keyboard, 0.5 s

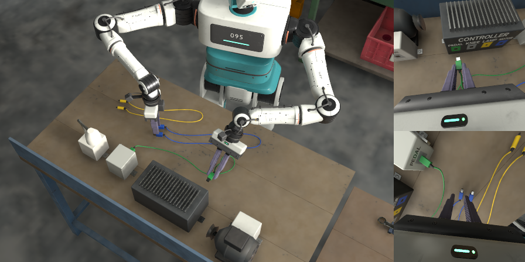R -200 1540 1113, 1 100 -3, 8 3 100, 30. L 26 1531 886, -39 82 -41, -82 -11 57, 17. Base. Camera 1607, -2 82 58, 100 2 0

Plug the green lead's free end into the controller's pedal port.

R> a6 f4 w6 i2 e2 L> a4 f25 s16 k3 q2 l4 x17
